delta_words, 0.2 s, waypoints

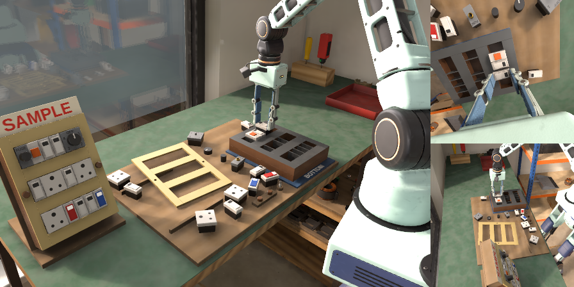R 160 506 1063, 0 100 -1, -71 1 71, 43. Base. Camera 611, 1 49 87, 100 -2 0

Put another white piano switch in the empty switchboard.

R left 1 down 17 tipaway 0 close 8 B500500500
